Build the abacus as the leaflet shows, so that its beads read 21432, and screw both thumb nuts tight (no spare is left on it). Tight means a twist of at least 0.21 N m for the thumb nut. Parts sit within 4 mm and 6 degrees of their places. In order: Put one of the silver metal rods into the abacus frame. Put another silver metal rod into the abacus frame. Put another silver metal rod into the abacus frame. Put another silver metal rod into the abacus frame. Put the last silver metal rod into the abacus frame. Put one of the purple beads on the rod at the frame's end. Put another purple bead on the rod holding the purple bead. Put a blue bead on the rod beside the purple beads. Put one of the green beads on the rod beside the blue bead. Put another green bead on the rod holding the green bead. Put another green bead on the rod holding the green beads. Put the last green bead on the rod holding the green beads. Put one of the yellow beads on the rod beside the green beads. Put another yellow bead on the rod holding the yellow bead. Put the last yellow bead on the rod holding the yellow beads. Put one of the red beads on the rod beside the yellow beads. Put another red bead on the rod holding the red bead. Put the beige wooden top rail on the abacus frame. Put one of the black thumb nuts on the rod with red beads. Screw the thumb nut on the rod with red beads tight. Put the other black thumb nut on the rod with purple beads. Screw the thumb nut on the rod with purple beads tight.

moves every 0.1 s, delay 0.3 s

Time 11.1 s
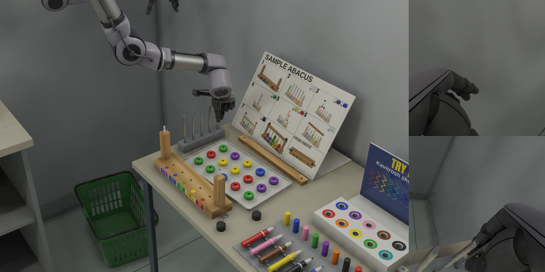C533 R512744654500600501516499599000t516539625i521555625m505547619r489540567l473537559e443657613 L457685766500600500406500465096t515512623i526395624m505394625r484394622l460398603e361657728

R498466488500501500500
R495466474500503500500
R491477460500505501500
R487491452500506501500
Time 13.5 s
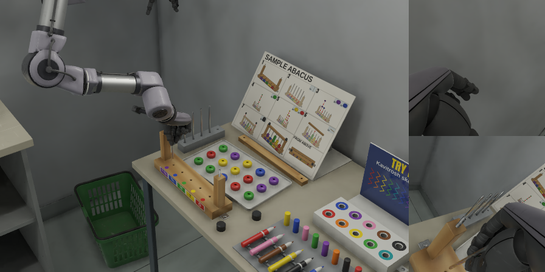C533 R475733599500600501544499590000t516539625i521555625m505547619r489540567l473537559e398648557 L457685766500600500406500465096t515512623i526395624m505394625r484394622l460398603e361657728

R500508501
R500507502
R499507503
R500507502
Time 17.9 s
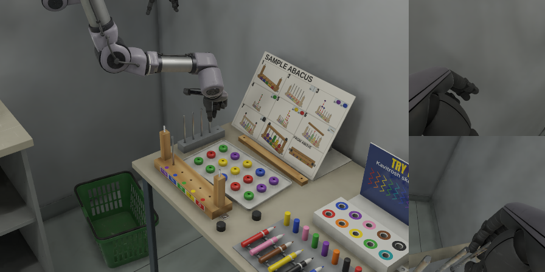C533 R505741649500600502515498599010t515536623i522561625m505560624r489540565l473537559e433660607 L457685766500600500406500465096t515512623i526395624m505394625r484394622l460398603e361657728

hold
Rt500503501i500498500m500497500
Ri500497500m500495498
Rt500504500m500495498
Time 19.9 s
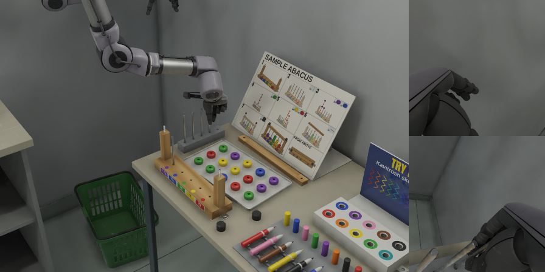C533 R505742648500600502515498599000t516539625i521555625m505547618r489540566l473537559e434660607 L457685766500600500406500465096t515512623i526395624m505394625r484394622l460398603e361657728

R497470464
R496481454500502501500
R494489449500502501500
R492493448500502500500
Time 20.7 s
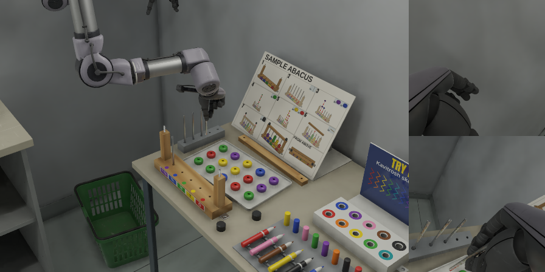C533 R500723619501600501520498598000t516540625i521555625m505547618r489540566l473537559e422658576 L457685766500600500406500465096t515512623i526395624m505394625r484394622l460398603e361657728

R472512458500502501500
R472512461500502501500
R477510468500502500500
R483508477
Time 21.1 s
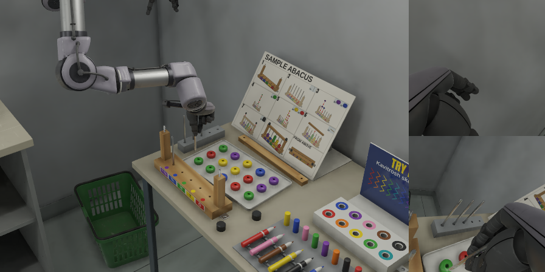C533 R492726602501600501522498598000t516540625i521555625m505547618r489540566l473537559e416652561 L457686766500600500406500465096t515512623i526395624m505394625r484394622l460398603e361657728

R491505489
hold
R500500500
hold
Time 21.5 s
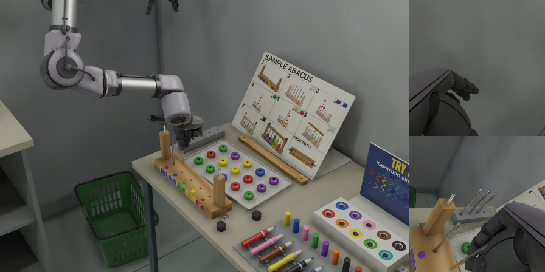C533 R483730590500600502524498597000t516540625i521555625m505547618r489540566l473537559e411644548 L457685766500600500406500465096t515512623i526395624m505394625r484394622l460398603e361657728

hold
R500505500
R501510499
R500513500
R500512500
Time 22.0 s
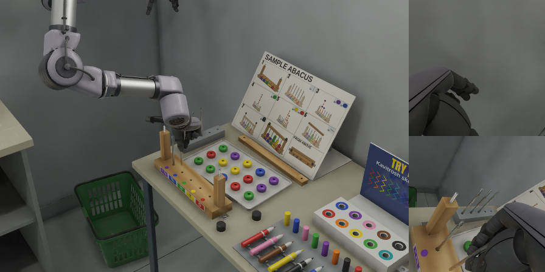C533 R482730590500600502524498597000t516540625i521555625m505547618r489540566l473537559e411643548 L457685766500600500406500465096t515512623i526395624m505394625r484394622l460398603e361657728

R499512500
R500511500
R500509500
R500507500
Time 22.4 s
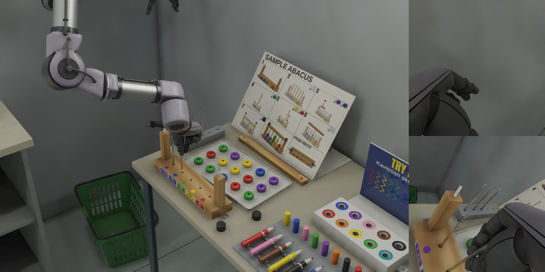C533 R482735590500600502524498597000t516540625i521555625m505547618r489540566l473537559e411646551 L457685766500600500406500465096t515512623i526395624m505394625r484394622l460398603e361657728

R500507501
R500507501
R500505501
hold
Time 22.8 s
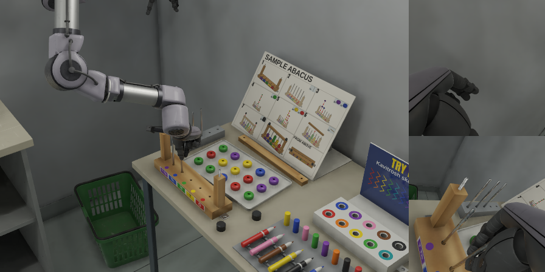C533 R482739590500600502524498597000t516540625i521555625m505547618r489540566l473537559e412648553 L457685766500600500406500465096t515512623i526395624m505394625r484394622l460398603e361657728

hold
hold
R500502500t500499500i500498500
R500505500t501500500i500499500
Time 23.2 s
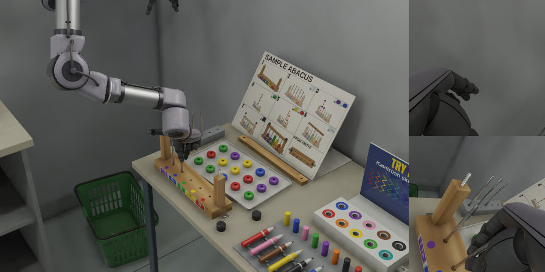C533 R482741590500600502524498597000t516540625i521555625m505547618r489540566l473537559e413649555 L457685766500600500406500465096t515512623i526395624m505394625r484394622l460398603e361657728

R500505500t500499500i500500499m500501500
R501504500i500501500
Ri500501500m500502501
R500499500t500499500i500502500m500502501
R499488500t500495500i500505500m500506501
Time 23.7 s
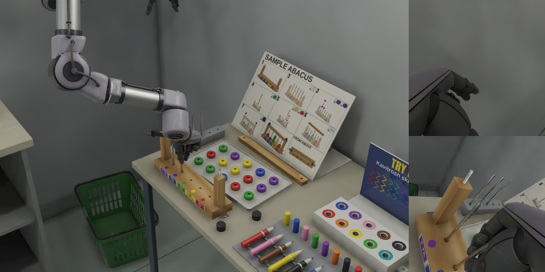C533 R482743590500600502524498597000t516538625i521556625m505547618r489540566l473537559e413649556 L457685766500600500406500465096t515512623i526395624m505394625r484394622l460398603e361657728

R500476499t500492500i501507500m500512504
R501463499t499494500i500505500m500512505
R501455502
R503455512m500504502
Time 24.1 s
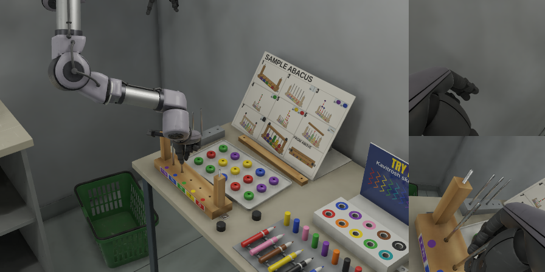C533 R482741590500600502524498597003t516536625i521559625m505550619r489540566l473537559e413649555 L457685766500600500406500465096t515512623i526395624m505394625r484394622l460398603e361657728

R506462525501499500500
R510479539501498500500t500500499m500501501
R514493548
R515501552500498501500
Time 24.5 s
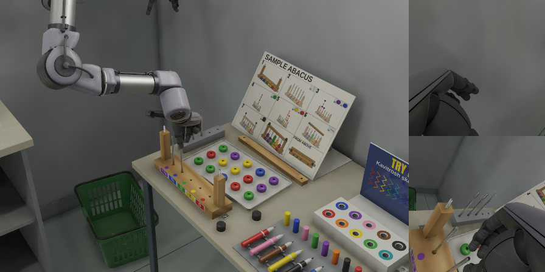C533 R483724592501600501524499597017t515531625i522564625m505562624r489540566l473537559e410641545 L457686766500600500406500465096t515512623i526395624m505394625r484394622l460398603e361657728

R515502552500497500500
R515502551500497500500
R514503550500497500500
R514503550
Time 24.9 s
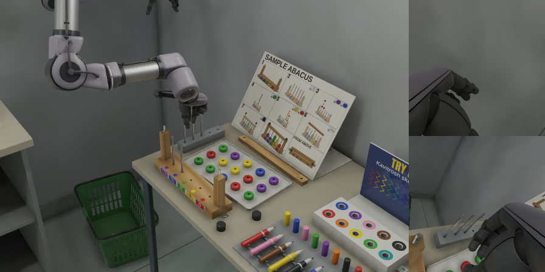C533 R488719610500600502522498598018t515531624i522564625m505563625r489540566l473537559e411652561 L457685766500600500406500465096t515512623i526395624m505394625r484394622l460398603e361657728

R513503547500498500500
R511502538499498500500
R508501528
R504501515
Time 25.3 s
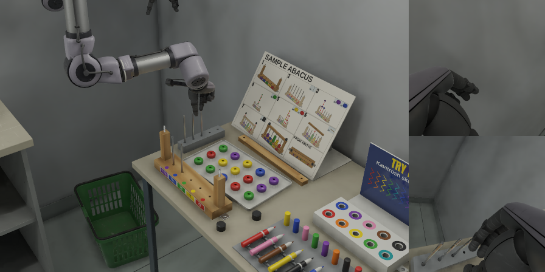C533 R494721631500600502518498598018t515531624i522564625m505563625r489540566l473537559e416661587 L457685766500600500406500465096t515512623i526395624m505394625r484394622l460398603e361657728

R501501505
hold
hold
R500512499i500498500m500499500
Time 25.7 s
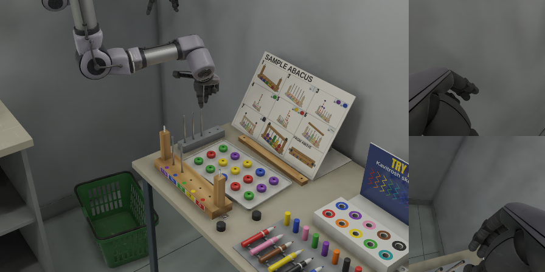C533 R498721643500600502516498599018t515531624i522564625m505563625r489540566l473537559e420662600 L457685766500600500406500465096t515512623i526395624m505394625r484394622l460398603e361657728

R500526499i500499500
R500538500t500505499i500497499m500498499r500500499l500500499
R500543500t500502500i500498500m500498500r500499500l500501500
R500539500i500499500m500499500r500500499l500501500
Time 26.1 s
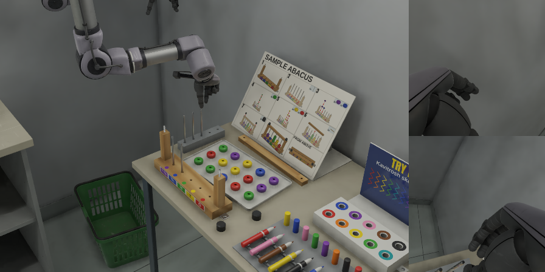C533 R498725643500600502516499599017t515531624i522563625m505563625r489540566l473537559e420662601 L457685766500600500406500465096t515512623i526395624m505394625r484394622l460398603e361657728

R500530500t500504499i500497499m500497499r500500498l500500499
R500517500t500500501i500500501m500500501r500501500l500499500
Rt500501500i500499500m500499500r500500501
Rt500498501i500501501m500501501
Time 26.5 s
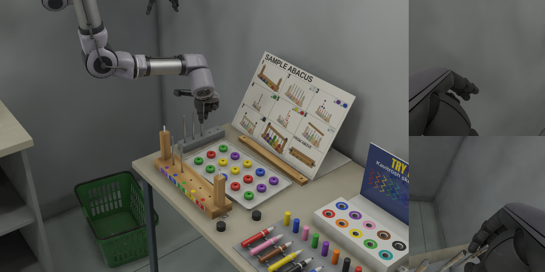C533 R498739643500600502516498599013t515533624i522561625m505561625r489540566l473538559e424661602 L457685766500600500406500465096t515512623i526395624m505394625r484394622l460398603e361657728

hold
Rt500503501i500498500m500497500
Rm500495498
Rt501504500m500495498
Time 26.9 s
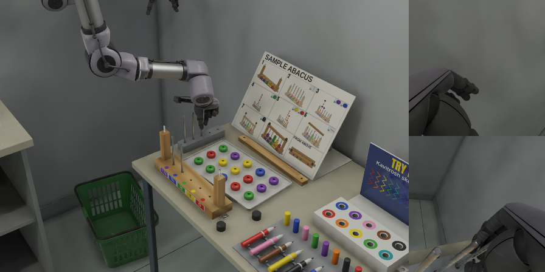C533 R498744643500600502516498599012t515533624i522561626m505560625r489540566l473537559e426661603 L457685766500600500406500465096t515512623i526395624m505394625r484394622l460398603e361657728

Rt501504500i500497500m500495498
Rm500495498
Ri500497499m500495497
Rt500501499i500495498m500495497
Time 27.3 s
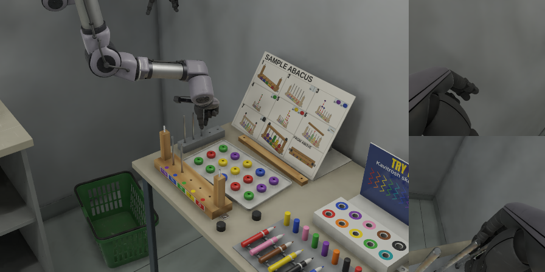C533 R498744643500600502516498599005t516537625i521558625m505555624r489540566l473537559e426661603 L457685766500600500406500465096t515512623i526395624m505394625r484394622l460398603e361657728

Rt500498499i500495498m500496497
Rt499497500m500497498
Rt500500499m500498498
Rt501505499
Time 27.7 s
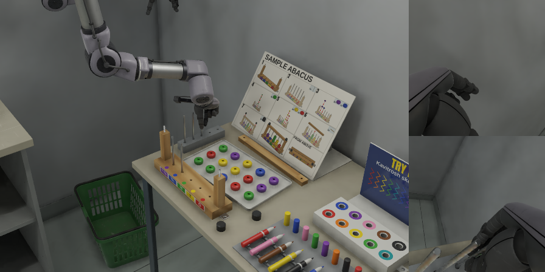C533 R498744643500600502516498599000t516538625i521555625m505549620r489540566l473537559e426661603 L457685766500600500406500465096t515512623i526395624m505394625r484394622l460398603e361657728

Rt501507499
Rt501505500
Rt501505499
R501498500t501507499i500498500
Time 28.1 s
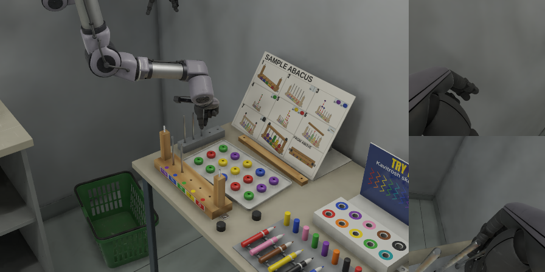C533 R498744643500600502516498599000t516537625i521554624m505546618r489540566l473537559e426661603 L457685766500600500406500465096t515512623i526395624m505394625r484394622l460398603e361657728

R501494500t502508498
R500483500
R499473497
R497472482
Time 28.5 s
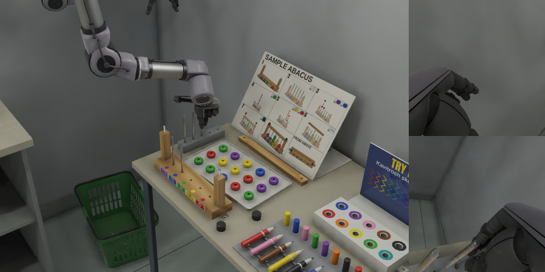C533 R498743643500600502516498599000t516539625i521556625m505547618r489540566l473537559e426661603 L457685766500600500406500465096t515512623i526395624m505394625r484394622l460398603e361657728

R496479464500501500500
R494488449500502500500
R493495443
R492499441501502501500
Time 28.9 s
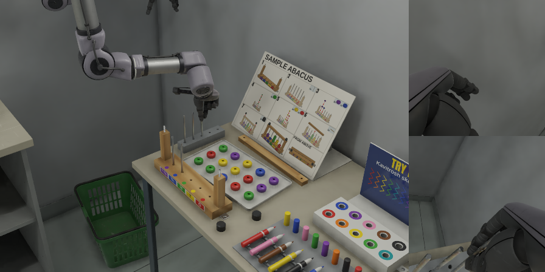C533 R497733639501600501516498599000t516540625i521557626m505547618r489540566l473537559e422662599 L457685766500600500406500465096t515512623i526395624m505394625r484394622l460398603e361657728

R493500443501503501500
R493500441500503500500
R493499443500502500500
R493499442500502500500
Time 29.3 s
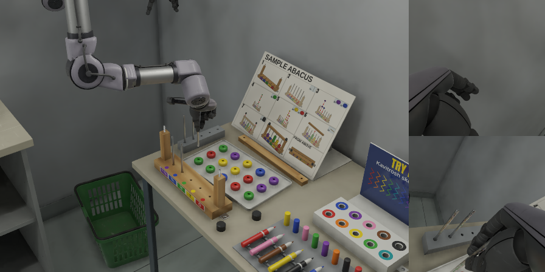C533 R494731615500600502519498598000t516540625i521557626m505547618r489540566l473537559e418659577 L457685766500600500406500465096t515512623i526395624m505394625r484394622l460398603e361657728

R494499445500502500500
R495499456500502500500
R496499468
R498500483
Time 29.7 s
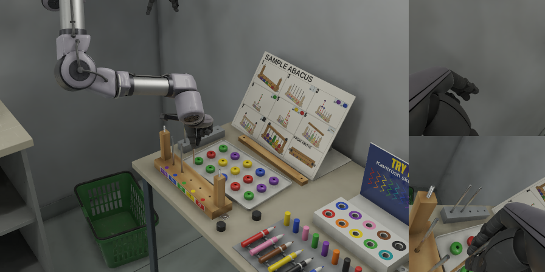C533 R491731591500600502523498597000t516540625i521557626m505547618r489540566l473537559e418648554 L457686766500600500406500465096t515512623i526395624m505394625r484394622l460398603e361657728

hold
R500500500
hold
R500501500
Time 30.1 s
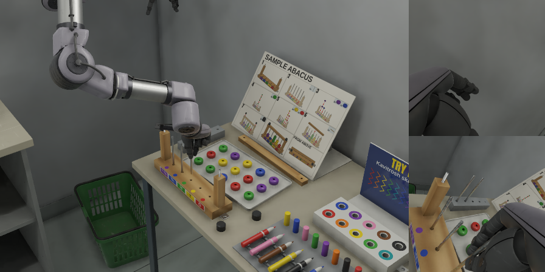C533 R490730580501600502524498597000t516540625i521557626m505547618r489540566l473537559e419640543 L457686766500600500406500465096t515512623i526395624m505394625r484394622l460398603e361657728

R499506502
R498511503
R498513503
R499512503
R500512501
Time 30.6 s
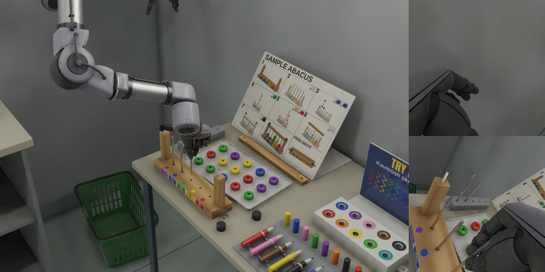C533 R490731580501600502524498597000t516540625i521557626m505547618r489540566l473537559e419641544 L457685766500600500406500465096t515512623i526395624m505394625r484394622l460398603e361657728

R500512500
R500509499
R501506498
R501507497
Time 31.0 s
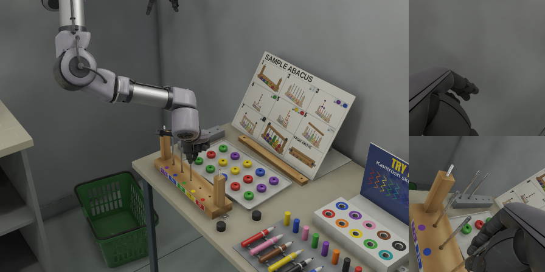C533 R489737581500600502524498597000t516540625i521557626m505547618r489540566l473537559e419644549 L457685766500600500406500465096t515512623i526395624m505394625r484394622l460398603e361657728

R500508497
R500505499
hold
hold
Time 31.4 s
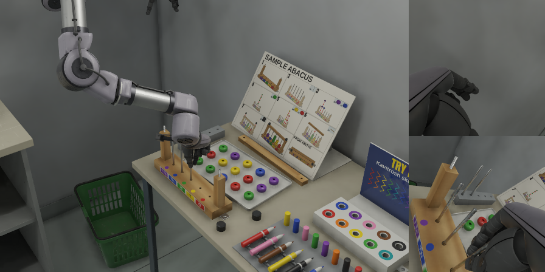C533 R489741580500600502524498597000t516540625i521557626m505547618r489540566l473537559e421646551 L457685766500600500406500465096t515512623i526395624m505394625r484394622l460398603e361657728

R500500500
R500501500t500499500i500497499
R500503500i500499500
R500504500i500501500m500501500
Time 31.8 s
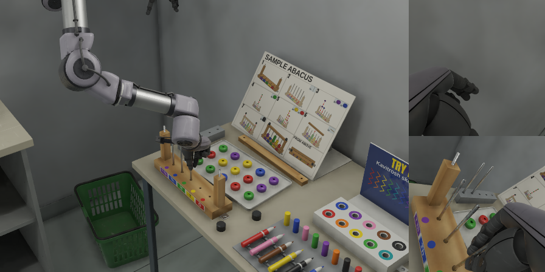C533 R490741580500600502524498597000t516540625i521557626m505547618r489540566l473537559e421646552 L457685766500600500406500465096t515512623i526395624m505394625r484394622l460398603e361657728

R500504500
R500504500i500502500m500502501
Rt500499500
R500499500t500497500i500503500m500503501
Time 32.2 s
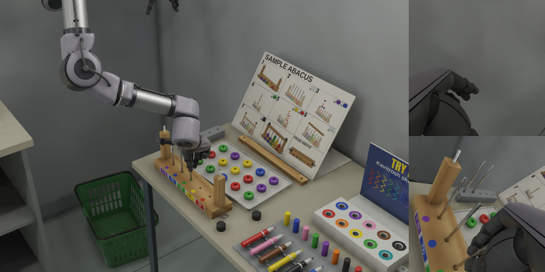C533 R490743580500600502524498597000t516538625i521557626m505547618r489540566l473537559e422647552 L457685766500600500406500465096t515512623i526395624m505394625r484394622l460398603e361657728

R500488500t500492500i501506500m500510503
R500474499t499492500m500513505
R500460499i500503500m500511505
R500451502m500506503
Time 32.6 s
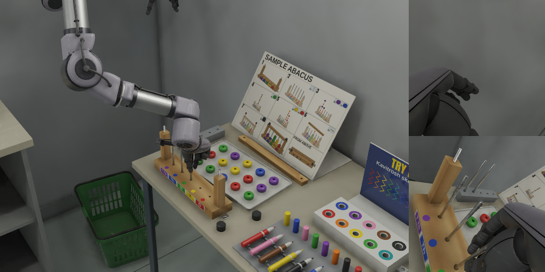C533 R490743580500600502524498597003t516537625i522560626m505550619r489540566l473537559e422647553 L457685766500600500406500465096t515512623i526395624m505394625r484394622l460398603e361657728

R500451514t500500499
R500457528501499500500
R501470543501498500500
R501483551
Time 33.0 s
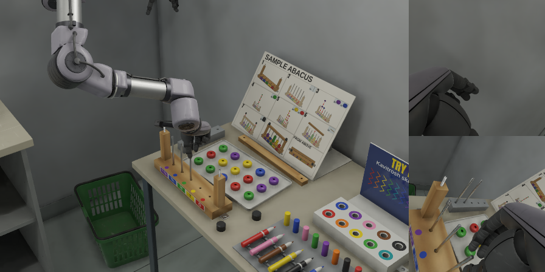C533 R490723582501600501524499597019t515530625i522564626m505563625r489540566l473537559e418636539 L457686766500600500406500465096t515512623i526395624m505394625r484394622l460398603e361657728

R501495556500498500500
R501503556500497500500
R501508556
R501510555500498500500
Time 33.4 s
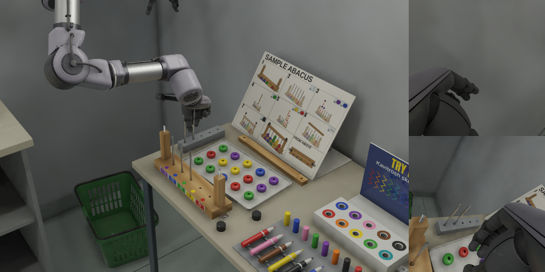C533 R490715598501600502522498598018t515530624i522564626m505563625r489540566l473537559e416640544 L457686766500600500406500465096t515512623i526395624m505394625r484394622l460398603e361657728

R500511553500497500500
R501511551
R500509542500498500500
R500506531
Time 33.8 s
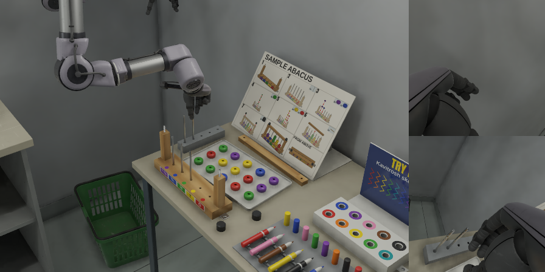C533 R490718621500600502518498598018t515530624i522564626m505563625r489540566l473537559e412656571 L457685766500600500406500465096t515512623i526395624m505394625r484394622l460398603e361657728

R500503517
hold
hold
hold
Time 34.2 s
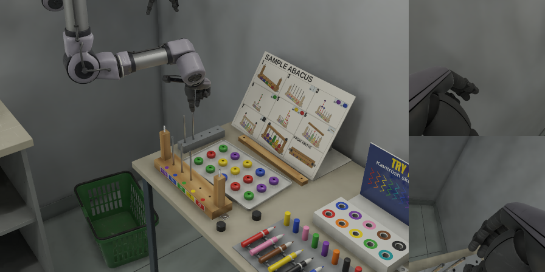C533 R490721637500600502516498599018t515530624i522564626m505563625r489540566l473537559e412661593 L457685766500600500406500465096t515512623i526395624m505394625r484394622l460398603e361657728

hold
hold
R500512500t500502500i500497499m500498500
R500526500t500503500i500496499m500499500
R500538500t499500501i500498500m500500501
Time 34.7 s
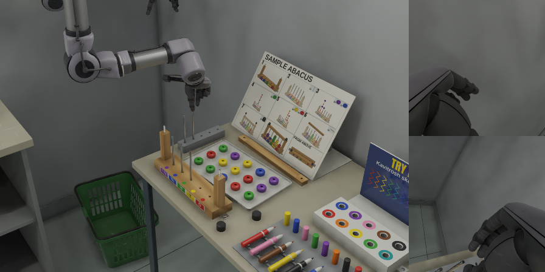C533 R490721638501600502516498599018t515530624i522564626m505563625r489540566l473537559e412661594 L457685766500600500406500465096t515512623i526395624m505394625r484394622l460398603e361657728

R500543500t499500500
R500540500t500504499i500498500m500497500r500500499
R500530500t500501500i500499500m500498500r500500501
R500516499
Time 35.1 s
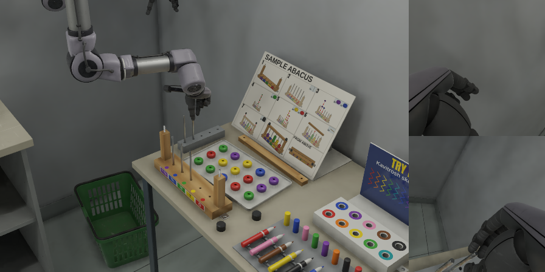C533 R490733638500600502516498599015t515532625i522561625m505563625r489540566l473537559e414662595 L457685766500600500406500465096t515512623i526395624m505394625r484394622l460398603e361657728

Ri500501500r500500501
hold
hold
Rt501504500i500498500m500497500
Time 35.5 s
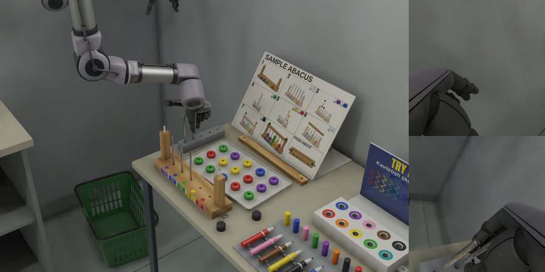C533 R490744638500600502516498599013t515533624i522560625m505561625r489540567l473537559e419662597 L457685766500600500406500465096t515512623i526395624m505394625r484394622l460398603e361657728

Rm500495498
Rt501504500i500498500m500495498
Rt501504500i500498500m500495498
Ri500498500m500495498
Rt500502500i500497500m500495498
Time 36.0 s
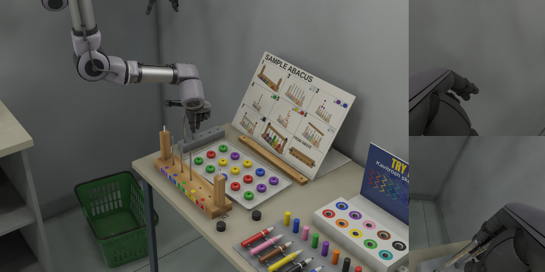C533 R490744638501600502516498599009t515535625i522559625m505558625r489540567l473537559e418662597 L457685766500600500406500465096t515512623i526395624m505394625r484394622l460398603e361657728

Ri500497499m500495497
Ri500496499m500496498
Rt500502499i500495498m500497498
Rt501503499m500498498
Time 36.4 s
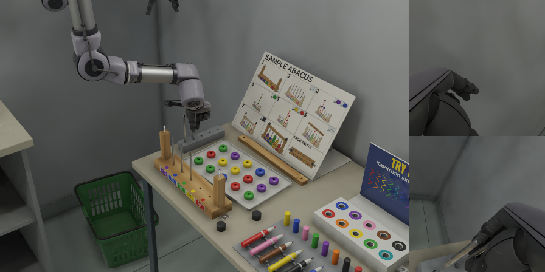C533 R490744638501600502516498599001t516538625i521557626m505552622r489540567l473537559e418662597 L457685766500600500406500465096t515512623i526395624m505394625r484394622l460398603e361657728

Rt501504498i500495498
Rt501506499i500496499
Rt501507498i500497499
R500498501
